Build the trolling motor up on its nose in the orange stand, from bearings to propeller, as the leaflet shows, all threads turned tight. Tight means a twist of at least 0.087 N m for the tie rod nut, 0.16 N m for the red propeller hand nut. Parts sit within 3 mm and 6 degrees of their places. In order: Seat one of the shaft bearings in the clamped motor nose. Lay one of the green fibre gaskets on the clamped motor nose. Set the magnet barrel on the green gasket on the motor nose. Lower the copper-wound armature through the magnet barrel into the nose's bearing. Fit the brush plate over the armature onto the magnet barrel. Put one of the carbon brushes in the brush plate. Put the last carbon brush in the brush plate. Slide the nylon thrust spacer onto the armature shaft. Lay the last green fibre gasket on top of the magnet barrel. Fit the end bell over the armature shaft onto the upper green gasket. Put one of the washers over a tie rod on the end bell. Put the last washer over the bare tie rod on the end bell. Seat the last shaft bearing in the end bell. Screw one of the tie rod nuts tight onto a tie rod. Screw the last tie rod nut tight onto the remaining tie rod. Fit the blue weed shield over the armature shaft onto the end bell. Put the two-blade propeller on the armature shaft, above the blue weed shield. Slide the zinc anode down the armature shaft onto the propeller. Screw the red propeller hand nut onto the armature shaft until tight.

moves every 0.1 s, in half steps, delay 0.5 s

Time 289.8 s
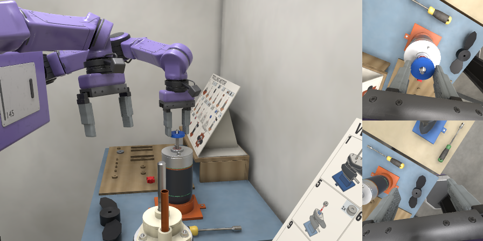C515 R459547421513598488434500425094e418494351 L497566472500600499408500461045e445504538

hold
hold
hold
hold
L498504499499500502510
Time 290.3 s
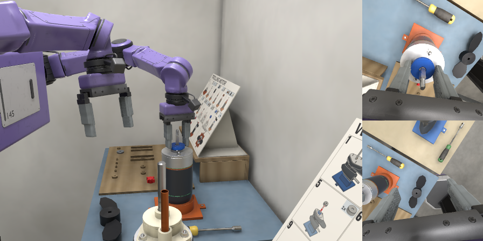C515 R459547421513598488434500425094e418494351 L497575472501600499408500461046e446509539

hold
hold
L502500501500500500500
L500498500
L500488500
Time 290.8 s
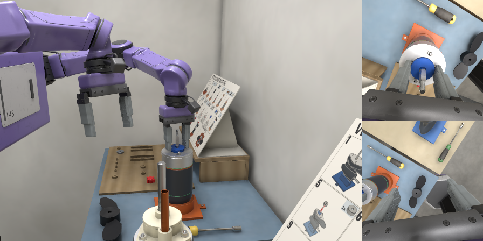C515 R459547421513598488434500425094e418494351 L497576472501600498408500461045e446510539

L500474500
L500450500
L500428500
L500412500
L500406500
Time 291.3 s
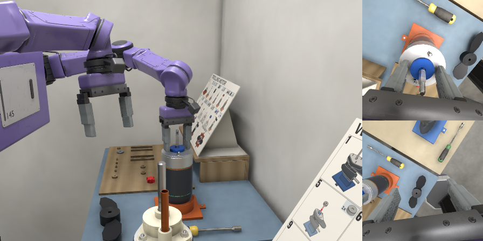C515 R459547421513598488434500425094e418494351 L497577472500600498408500461055e446510539

L500420500
L500440500
L498466499
hold
hold
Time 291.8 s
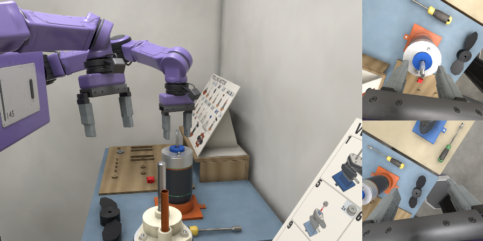C515 R459547421513598488434500425094e418494351 L497564472501600498408500461055e445504539

L500498500
hold
hold
R496514507502504501500 L491508516500496500500
R494532515503508502500 L480518535500490500500
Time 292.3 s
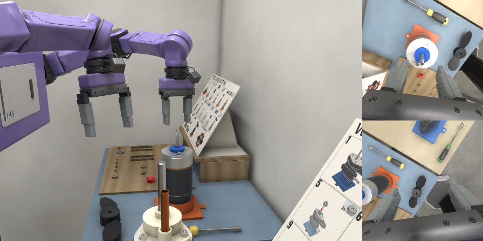C515 R459547421513598488434500425094e418494351 L497556472500600498408500461055e444500538

R489562533504516505500 L465532563500484500500
R483588546504522505500 L452544585500478500500
R479610557506528506500 L441552605502472501500
R476622562507530504482e554538542 L435558615502470501493
R475626564509532505500e557548546 L430560619501468503500
R474628566509532505500e557552550 L430562619501466503500
R474630566509532505500e554558551 L429564621501466503500
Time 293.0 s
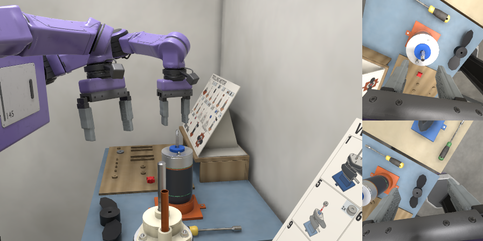C515 R459551423512599489431500427094e419495352 L495558476501600498410500457055e443501543

R476630567509532505500 L429564623502466501500
R476628567510532503500 L429564623502466501500
R476628567511532504500e542570560 L427562622502466501500
R477626565512532502500e536574559 L428562620501468503500
R479620562511530501500e530576556 L428562620501468503500
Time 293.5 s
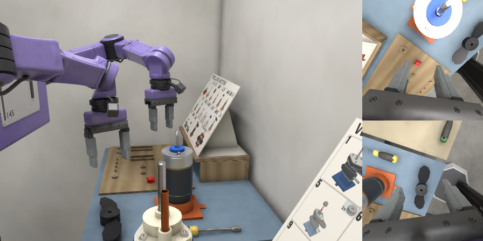C515 R454577436505599491417500445076e432504363 L482570500501600499421500438048e430507570

R483598550509526500500e521568544 L429562621501468503500
R487572539506518501500e515550534 L429564621502466501500
R492544523 L429564623502466501500
L429564623502466501500
R498508503503502499500 L429562623502466501500
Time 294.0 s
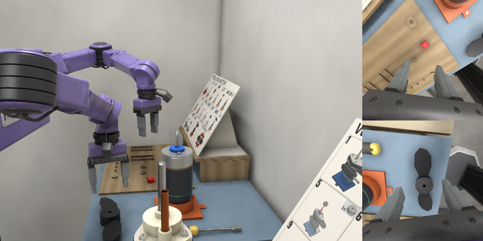C515 R450599447501600496408500462076e439514372 L469581521501600499436500424048e414513584

L429564623502466501500
L429564623501466503500e376534496
L429564623501468503500
L428564624503468502500
L429562623503468502500
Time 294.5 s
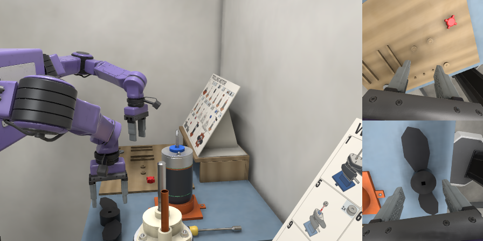C515 R448614455500600499404500473076e442523379 L456593545501600499454500411048e389523594

L431560617502468501500
L436556609502470501500
L446546591502474501500
L458536570502480501500
L473522544
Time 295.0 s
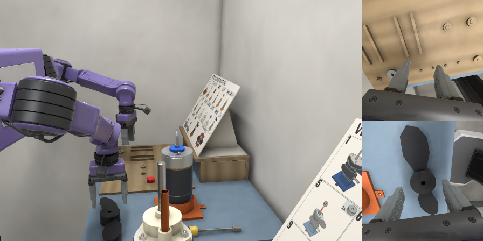C515 R448614455500600500404500474076e442523379 L443606568500600499475499403048e365531594

L486512524
L494504510
hold
hold
hold
